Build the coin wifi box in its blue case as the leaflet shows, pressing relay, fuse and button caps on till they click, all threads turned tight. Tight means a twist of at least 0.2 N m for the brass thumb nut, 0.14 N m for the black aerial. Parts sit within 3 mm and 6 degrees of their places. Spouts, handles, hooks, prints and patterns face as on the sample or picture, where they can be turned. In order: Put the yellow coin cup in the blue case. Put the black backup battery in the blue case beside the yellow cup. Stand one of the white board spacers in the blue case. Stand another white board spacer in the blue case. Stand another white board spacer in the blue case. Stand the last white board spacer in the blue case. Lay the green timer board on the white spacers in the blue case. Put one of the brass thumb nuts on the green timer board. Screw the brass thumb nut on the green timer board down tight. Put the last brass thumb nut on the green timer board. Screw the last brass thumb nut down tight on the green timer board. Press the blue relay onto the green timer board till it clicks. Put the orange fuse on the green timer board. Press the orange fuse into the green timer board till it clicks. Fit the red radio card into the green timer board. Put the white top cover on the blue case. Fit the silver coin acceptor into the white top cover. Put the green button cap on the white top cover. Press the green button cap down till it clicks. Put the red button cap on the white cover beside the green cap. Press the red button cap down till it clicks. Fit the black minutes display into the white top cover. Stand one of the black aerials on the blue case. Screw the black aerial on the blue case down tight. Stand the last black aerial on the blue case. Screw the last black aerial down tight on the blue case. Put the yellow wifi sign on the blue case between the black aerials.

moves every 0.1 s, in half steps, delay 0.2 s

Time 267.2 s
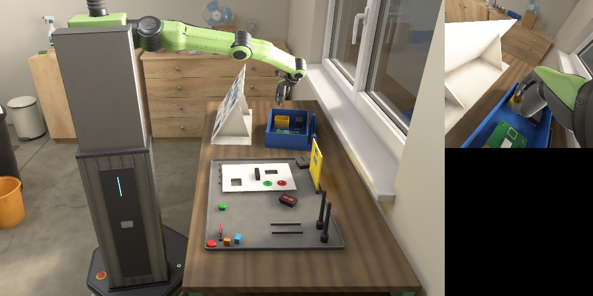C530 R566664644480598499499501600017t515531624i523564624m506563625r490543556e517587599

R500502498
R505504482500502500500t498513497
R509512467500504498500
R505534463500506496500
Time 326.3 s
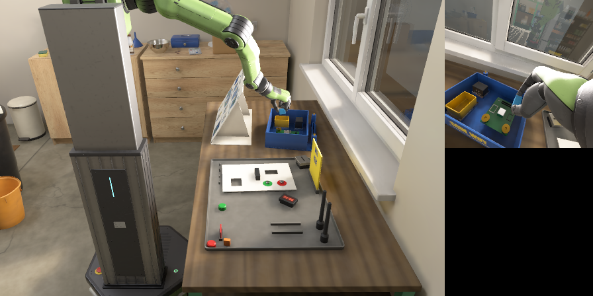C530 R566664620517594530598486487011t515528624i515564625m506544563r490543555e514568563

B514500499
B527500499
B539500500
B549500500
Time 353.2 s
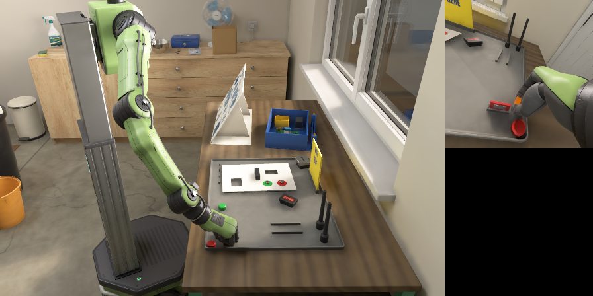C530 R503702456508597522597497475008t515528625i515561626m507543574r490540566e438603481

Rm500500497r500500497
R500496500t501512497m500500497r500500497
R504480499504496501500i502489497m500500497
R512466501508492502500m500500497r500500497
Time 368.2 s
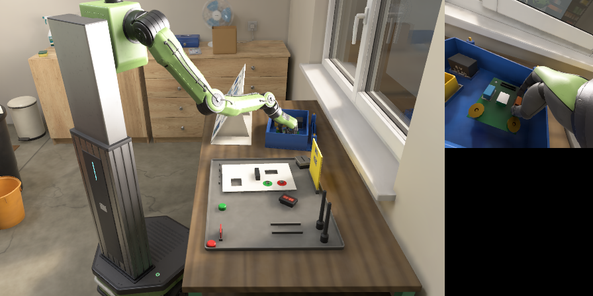C530 R574697618506597523596501473014t515526624i515567625m506544572r490541566e489634570

Rm500500502
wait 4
R496484499500502500500
R494470498498504499500
R494468498498504499500
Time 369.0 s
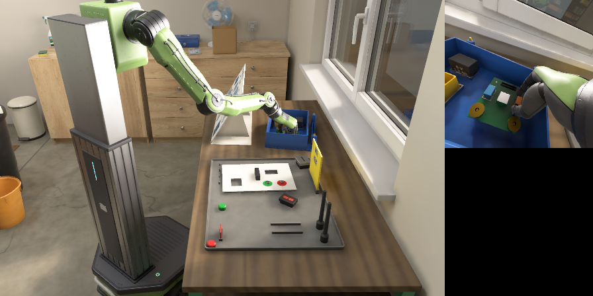C530 R574697618506597523596501474014t515527624i516567625m506544574r490541566e489634571

R498474499500504500500t500503500i500497500
R500486500t500504500
Ri500497500
Rt500504500i500496500
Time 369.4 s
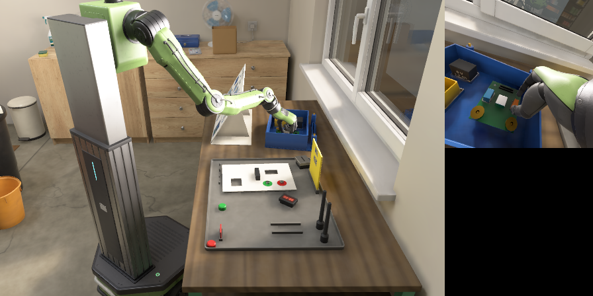C530 R573691618507597522596500471013t516527624i516567625m506544574r490541566e488634568

hold
Rt499503500i500496500
Rt499503500i500496500
Rt499503500i500496500
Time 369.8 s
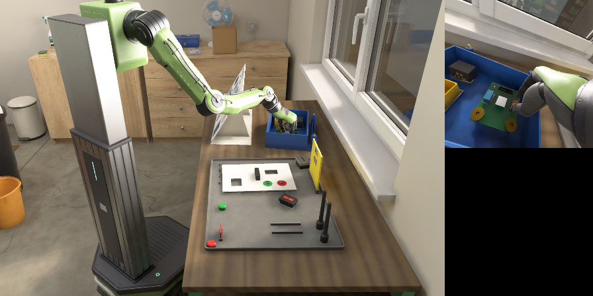C530 R573690618507597522596500470006t516532624i516562625m506544574r490541566e488634568

Rt500504500i500496500
Rt500504500i500496500
Rt500504500i500496500
R500504500t500504500i501495500
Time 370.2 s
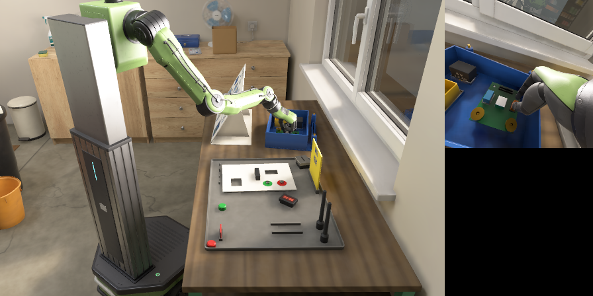C530 R573690618507597522596500470000t515536624i516558625m506544575r490541566e488634568

R500508500t500504500i501495500
R500510500500498500500t500504500
R502510501t501505498i501494498m500500499
Rt501512496i502487495m500500497r500500497
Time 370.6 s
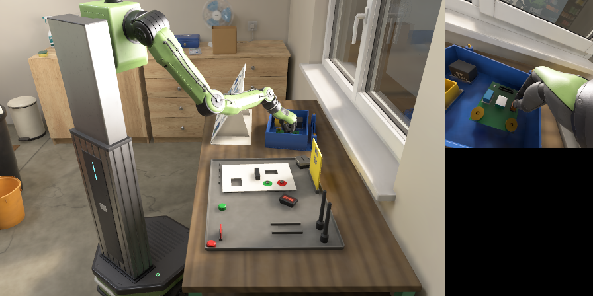C530 R573691618507597522596500471000t515540624i517553626m506544575r490541566e488634568

Rt502518493i503482492
Rt502518493i503482492m500500497r500500497
Rt501509497i501491497m500500497r500500497
Rt501503499i501497499m500500497
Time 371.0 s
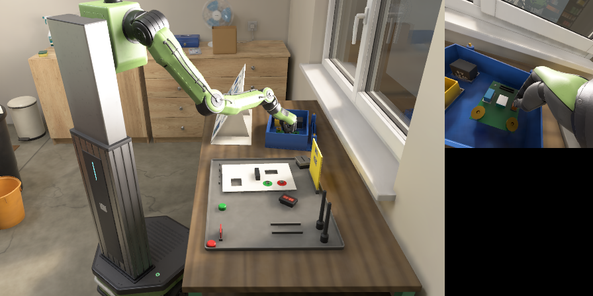C530 R573692618507597523596500471000t514541624i517551625m506544572r490541564e488634569

Rm500500497r500500497
R502510497m500500497r500501498
R502516497499498502500t501509496i501490496m500500499
R502520497t502516493i502484493m500500498r500501499
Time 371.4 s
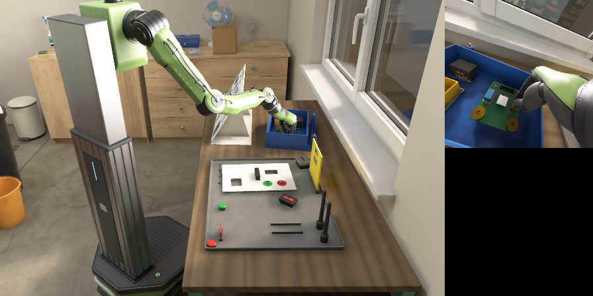C530 R573692619507597523596500471000t514541624i517552626m506544569r490541561e488634569

R505526496t503518493i503483493m500500498r500501498
R506530495499498502500m500500497
R503534492r500501498
R502534491i503483493m500501498
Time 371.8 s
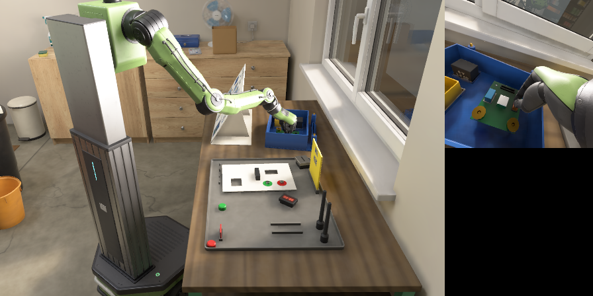C530 R574692619507597523596500472000t513542623i517550625m506544566r490542559e489634570

hold
Rr500500499
hold
Rt504516495
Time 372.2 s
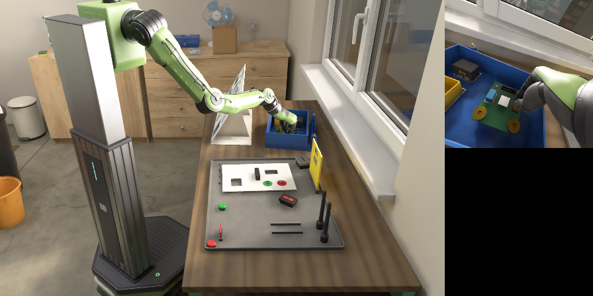C530 R574692619507597523596500473000t512542623i518550625m506545563r490543557e489634571

R505536491
Ri501484493
R503540490t504511497i500490496r500500501
R506542489500500503500t504509498i499492497m500499502r500499502
Rt504510497i499491496m500499503
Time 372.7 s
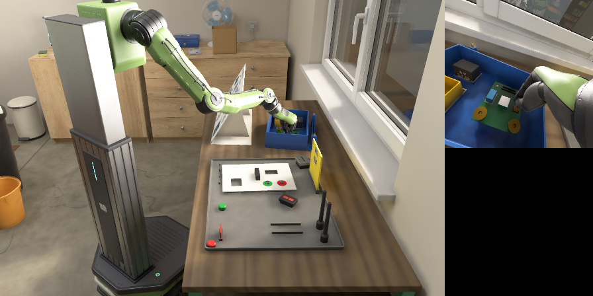C530 R574692620507597523596500473000t512543623i519549625m506545563r490543556e489633571

R504542488t505514495i503486494m500500502
hold
Rt506516494i503484493m500500498r500501499
Rt505513494m500500498
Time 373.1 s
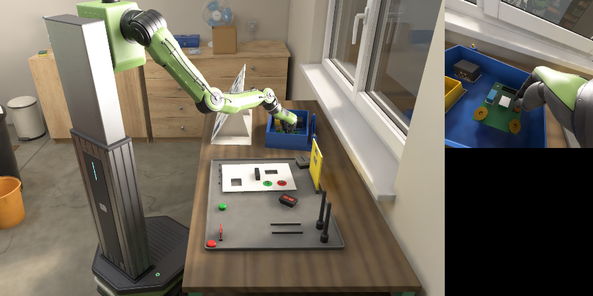C530 R574692620507597523596500473000t511544623i520549625m506544566r490542558e489633571

Rr500501498
R501534483t507509496m500501499
R497520485498502503500t506508497i503489495
R494508488498504503500t506507497i504491497m500500499
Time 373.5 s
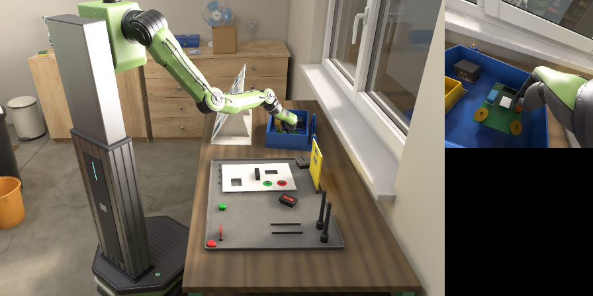C530 R575693620507597524596499474000t508550620i518546624m506545564r490543556e489634571

R493498489t505502499i504496499m500500498r500501499
R492488491499504502500i502495498
R495476496t504505498i498496498m500500501r500500501
R497476500500502500500t504508498i498494497m500500501r500499501
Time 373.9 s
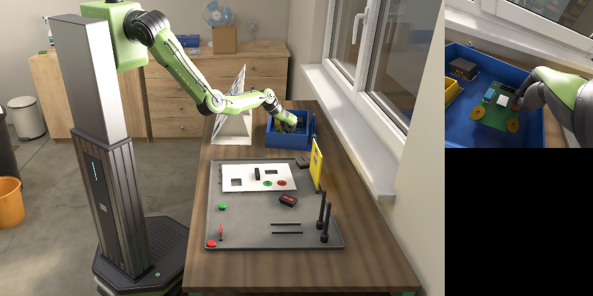C530 R574693618506597522596500472000t511550619i523542623m506545562r490544555e489634569

R499488502500502500500i498493496
R500498503t504504500i497498499
Rt504507498i498494497m500499501r500500501
Rt506502500i501497499m500500499r500501499
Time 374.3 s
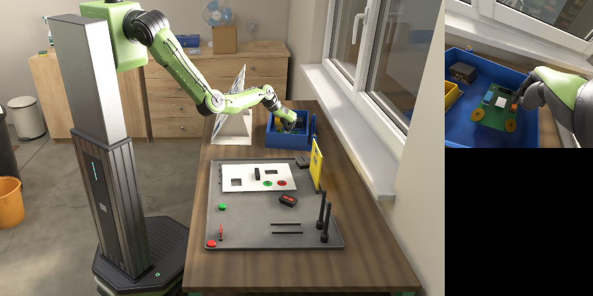C530 R573689618507597522595500470000t510552620i520542622m506545563r490543556e489634568

R498500499t504491504i498508503m500500501r500500501
Rm500499505r500498504
R501500498t503492503i498507502m500498507r500497507
Rm500499508r500498506
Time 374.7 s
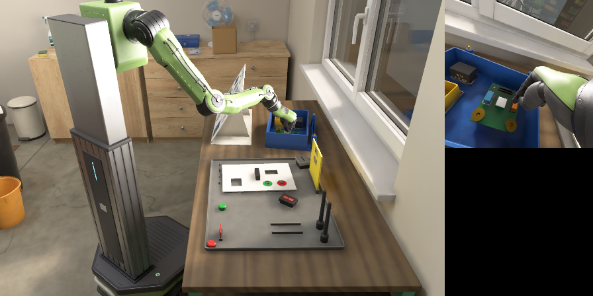C530 R573689618507597522595500470000t510549621i520546624m506545563r490543556e489634568

Rt504499500i501502500r500499504
Rt504499500i501502501m500500501r500500501
Rm500500498r500500499
R500494500t503497501m500500497r500501498
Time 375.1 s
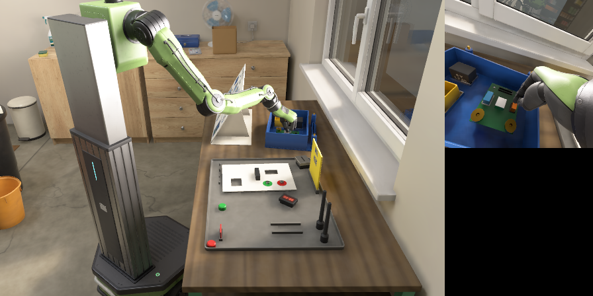C530 R573689618507597522595500470000t509549621i520545623m506544572r490540564e489634568

R499478502498500499500r500501498
R499458502497502498500i501503501
R499440502497504498500m500500499r500500499
R499426502496504495500t502497501
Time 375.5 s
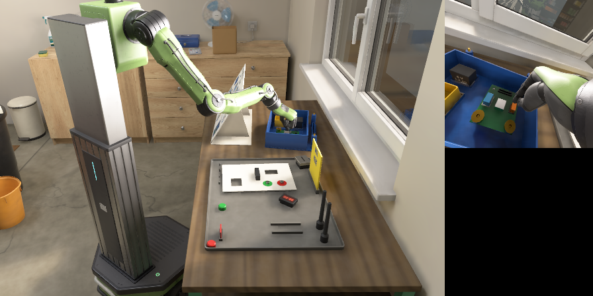C530 R573686618507597521595499470000t509548621i520545624m506544569r490541561e489634567

R499412502496504495500
R497406500495506496500
R499404502494506498500
R503412500495504496500
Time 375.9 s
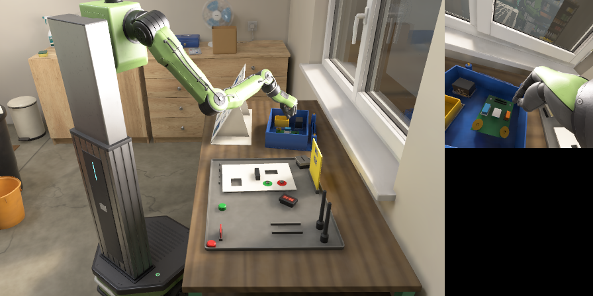C530 R573670618511598519594495467000t509548621i521545624m506544568r490541561e491632565

R512434491495502494500
R520460480496500492500
R523488477496498492500
R520504478498496493500i501503502
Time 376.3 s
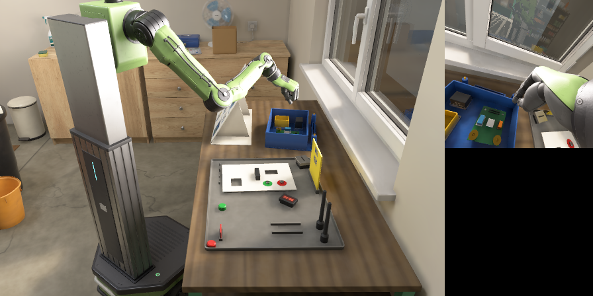C530 R575653617516598514593490464000t509548621i521545624m506544568r490541561e496628564

R510508487498498496500
hold
Rt501496501i500504501
Rm500500501r500500501
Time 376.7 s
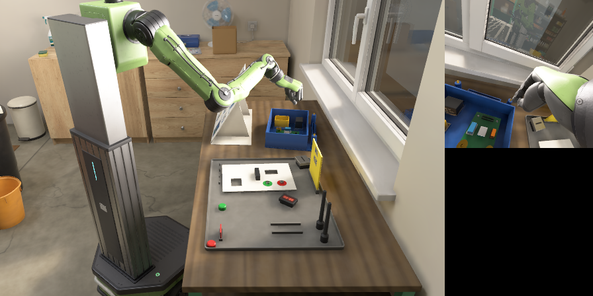C530 R578653613519597513593486466000t509547621i521546624m506544568r490541561e497626561

Rt502497500i501504501
Rt502499500i501504501
Rt501500500i502504502
Rt500495502i501513504m500499505
Rt501474506i502531506m499503525
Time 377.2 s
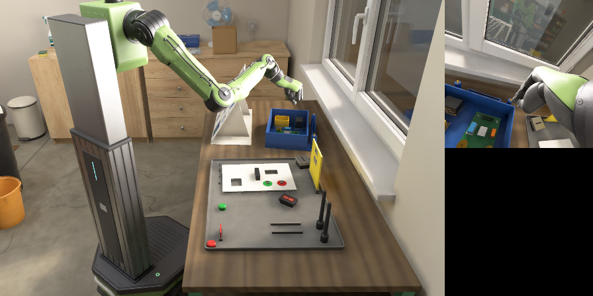C530 R578653613519597513593486466000t509546620i521544624m506544569r490541562e497626561

Rt500461505i505547502m499523547r500499502
Rt502453500i504543498m500557548r500499504
Rt503465497i502527496
Rt504480497i500515496
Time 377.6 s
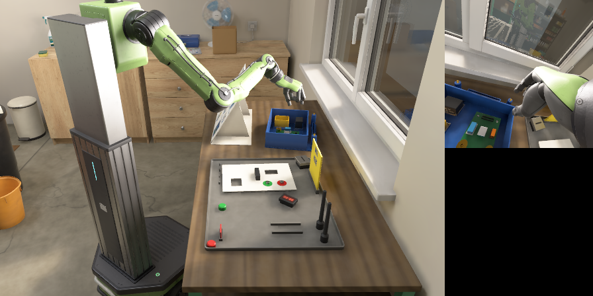C530 R578653613519597513593486466037t510517626i525584629m505554608r490541563e497626561

Rt502490498i499508498m501516500
Rt501495499m500509500
Ri499502499
Rt501499500
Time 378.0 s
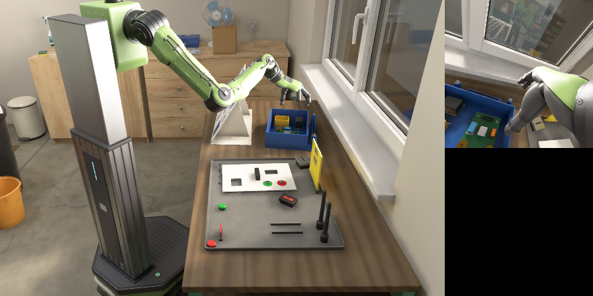C530 R578653613519597513593486466096t513489623i526605624m506602626r490540566e497626561

Rt501500500i499500500
hold
Rt501501501
B500500494
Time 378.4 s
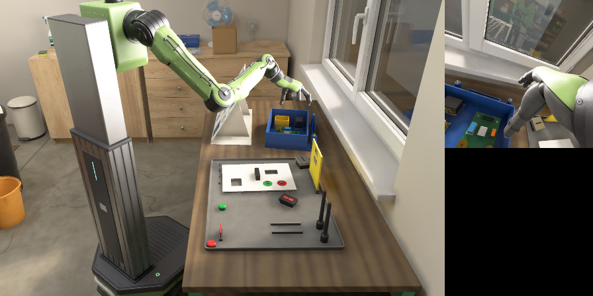C530 R578653613519597513593486466096t514486622i525606624m506606626r490540566e497626561

Ri499500500 B500500481
R500500497 B500500465
B500500451
R501500496 B500500441
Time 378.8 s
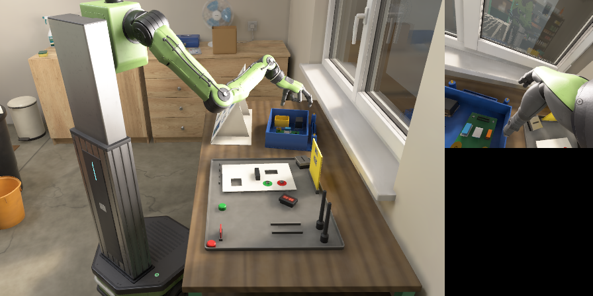C530 R579653607520597512592486463096t515488623i524606624m506606626r490540566e496626559

B500500432
B500500427
R498498499 B500500424
B500500425
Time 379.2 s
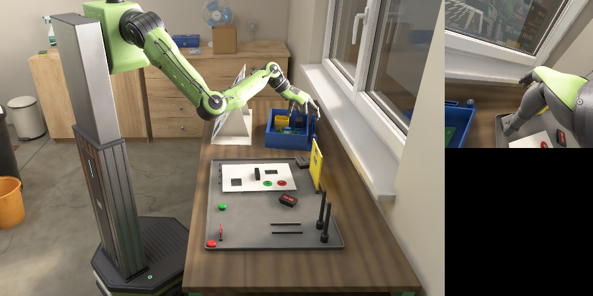C530 R580654574522597508584486447096t515487623i523606624m506606626r490540566e490626542

B500500429
R500500500 B500500437
B500500447
B500500459
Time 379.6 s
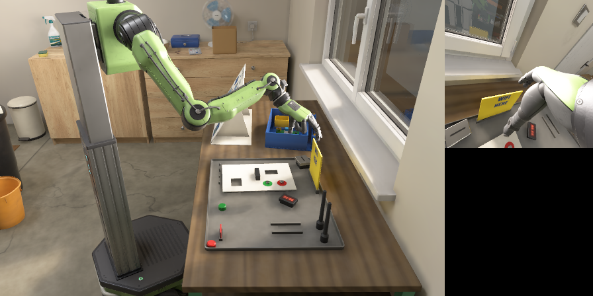C530 R572653535523597504570486430096t515487623i523606624m506606626r490540566e478626523

R500498502 B500500473
R501498504 B500500488
hold
hold
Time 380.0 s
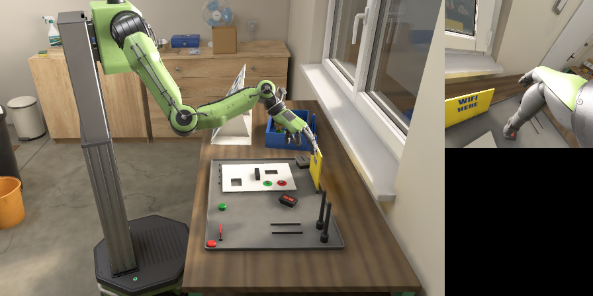C530 R566653516523597501563486423096t515487623i523606624m506606626r490540566e469626513

hold
hold
R498500500
hold
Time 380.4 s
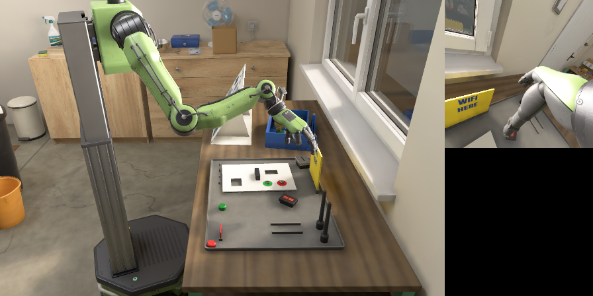C530 R566653517523597501563486423096t515487623i523606624m506606626r490540566e469626513

hold
R502510484496498498500t500503501i500494501m500497499
R502520466493494493500t500512502i500484502m500489500
R501532448491490489500t500512501i500484501m500489500
R498540439491488489500t500512500i500488500m500488500
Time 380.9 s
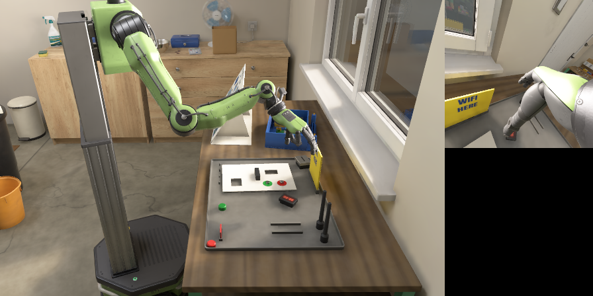C530 R566654516524597501563485424096t515488623i523605624m506605626r490540566e469626512

R494548433489484489500t500509500i500489500m500488500
R489550430489480489500t500512500i500488500m500488500
R481550431491478489500t500513500i500488500m500488500
R472548434493476489500t500511500i500488500m500488500
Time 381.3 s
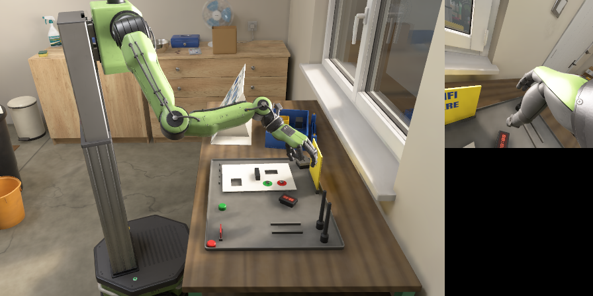C530 R566662503531595496568475431070t515503624i523586625m506590625r490540566e462624504

R465544439495474493500t500510500i500488500m500488500
R459542442497472496500t500510500i500489500m500488500
R454540448498472498500t500510500i500494500m500489500
R448538451500470500500t500510500i500496500m500494500
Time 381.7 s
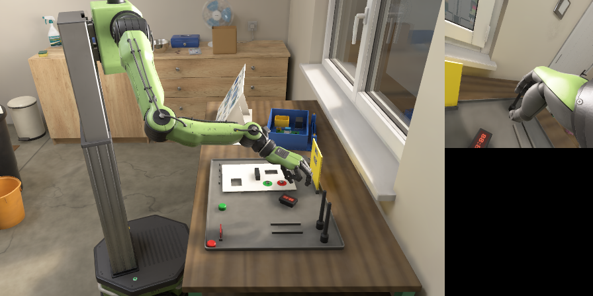C530 R561673489538592497577467445040t515517625i523571626m506574626r490540566e452619493

R441532456502468502500t500504500m500496500
R435528459503468504500m500499500
R426526462505468507500t500504499i500497499m500497499
R420522466507468509500t500502500i501500500m501500500
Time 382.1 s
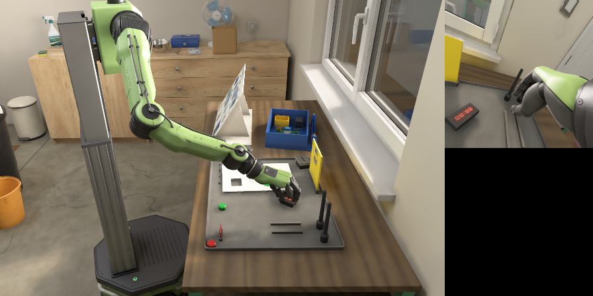C530 R551680479539592505586466463021t515528625i523563626m506564626r490540566e445611485

R413518469511468511500t500502500i500501500
R409512472510470513500m500501500
R406508476512472518500
R404504480512472518500
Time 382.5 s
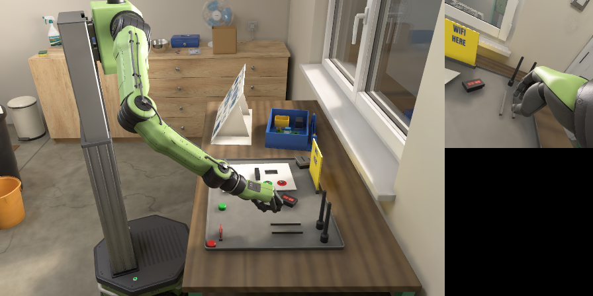C530 R534685472530594518595473483018t515530624i524563625m507563625r490540566e441603479

R406502482512476518500
R409500482512480520500
R419504488508486517500
R433510491504492513500
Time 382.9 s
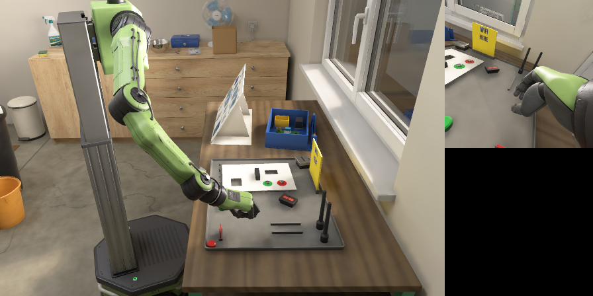C530 R513687467514594530599485500018t515530625i523563625m506563625r490540566e438596475

R454518496499498508500
R472520498495502505500
R488514502
R496506501
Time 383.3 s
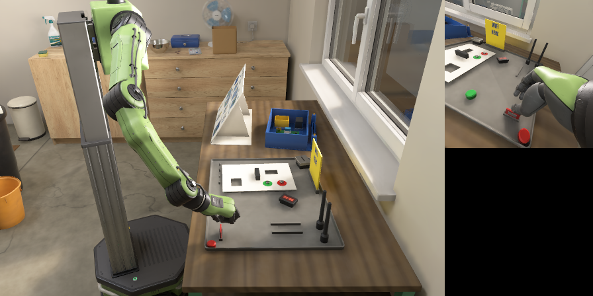C530 R499689465503594534600495506018t515530625i523563625m506563625r490540566e435593474

hold
hold
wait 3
R500508500502506498500
R500518500502512496500
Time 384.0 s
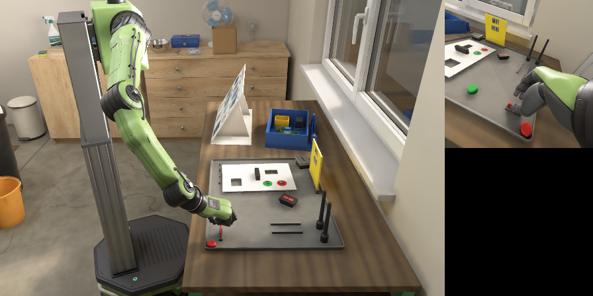C530 R497691465502595532600496505018t515530625i523563625m506563625r490540566e434593474

R500526502499512496500
R500528502495510495500
R500526502493506495500
R500520502492502497500t500505500i500496500m500496500
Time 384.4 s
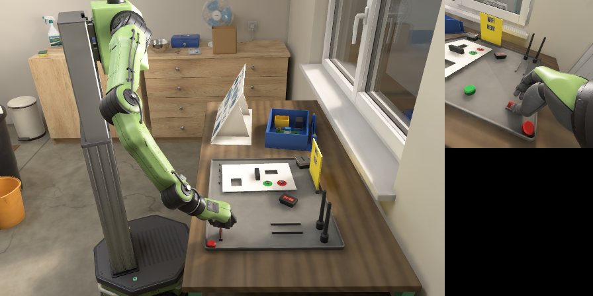C530 R497694465506594532600494499018t515530625i523563625m506563625r490540566e432597475

Rt500506500i500495500m500495500
R500504500498500500500i500495500m500495500
Rt500505500i500494500m500495500
Rt500505500i500495500m500495500
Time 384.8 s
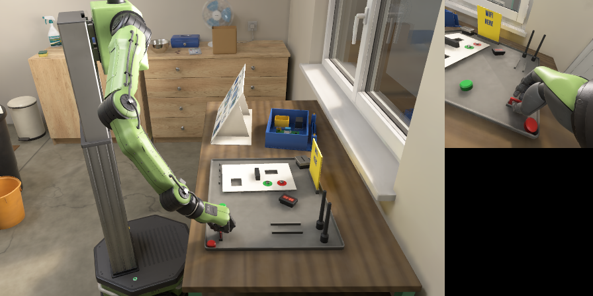C530 R497698466509596528600491497012t515534625i524560626m506560625r490540566e430600476

Rt500505500i500494500m500495500
Rt500501500i500497500m500499500
Rt502519492i498491496m499492495r500500499
Rt505537480i496483491m499484490r500500497
